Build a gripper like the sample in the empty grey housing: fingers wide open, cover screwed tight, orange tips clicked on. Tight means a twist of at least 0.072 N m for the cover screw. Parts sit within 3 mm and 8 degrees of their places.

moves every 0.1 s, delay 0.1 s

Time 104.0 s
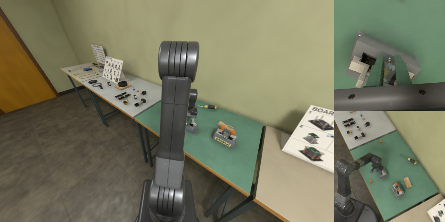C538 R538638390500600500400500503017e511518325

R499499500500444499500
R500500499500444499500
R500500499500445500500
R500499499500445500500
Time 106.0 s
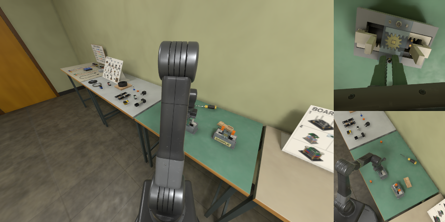C538 R538638390500600500593500464008e511518325

hold
R500500499500513500500
R500500499500535500500
R500500499500550500500
R500500499500555500500
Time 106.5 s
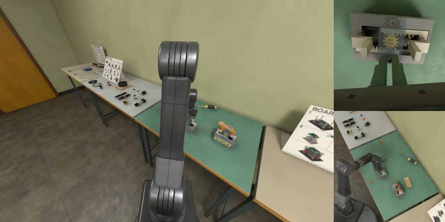C538 R538638390500600500582500443008e511518326

R500500499500555500500
R500500499500555500500
R500500499500555500500
R500500499500555500500
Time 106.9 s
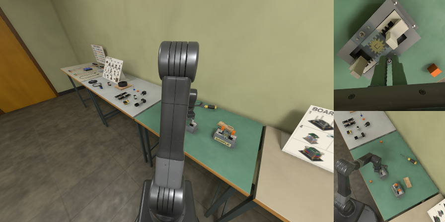C538 R538638390500600500513500401008e511518325

R500500499500555500500
R500500499499555500500
R500499498499555500500
R500499498500556500500
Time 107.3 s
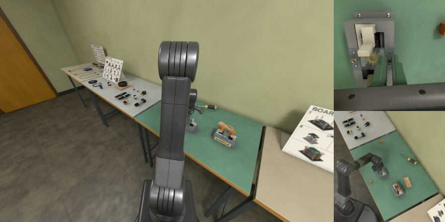C538 R538638390500600500435500424008e511518326

R500499498500556500500
R500499498500555500500
R500499498499555500500
R500499498499555500500
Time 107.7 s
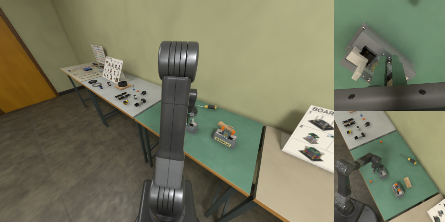C538 R538638390500600500400500498008e511518325

R499499498500555500500
R499499498500555500500
R499499498500555500500
R499499498500556500500
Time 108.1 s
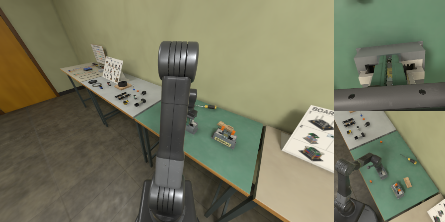C538 R538638390500600500431500573008e511518325

R499499498500556500500
R499499499500555501500
R499499499500555501500
R499499499500555500500
